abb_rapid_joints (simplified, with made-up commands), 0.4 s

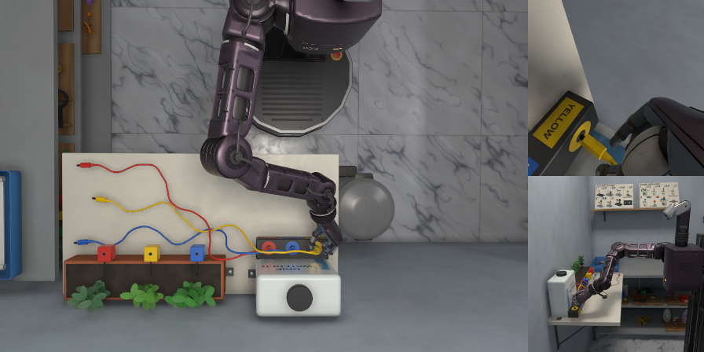R joints 94 15 -122 95 16 -55 32, 617 11 82, 77 -41 -48, 40 91 -14, 12, tips 13 22 105, 13 57 105, 5 37 63, -8 34 56, -18 33 50. Torso joints 661. Base. Camera 399 -160 1207, 2 2 -100, 0 100 2
MoveAbsJ [94.2,14.7,-122.4,94.8,15.7,-55.3,32.3], v10, fine, tool0;
g_MoveTo 11.9;
Set_thumb [12.5,22.2,104.6];
Set_index [12.8,56.6,105.4];
Set_middle [5.2,36.8,62.7];
Set_ring [-8.1,33.9,55.5];
Set_little [-18.3,33.0,49.7];
Set_torso [661.4];
Set_base [0.0,0.0,0.0];

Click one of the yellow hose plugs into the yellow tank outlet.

MoveAbsJ [94.1,15.4,-122.5,95.2,15.3,-55.1,32.3], v10, fine, tool0;
g_MoveTo 0.3;
Set_thumb [12.6,30.4,104.6];
Set_index [13.8,47.2,105.5];
Set_ring [-8.1,33.7,55.4];
Set_little [-18.2,33.0,49.5];
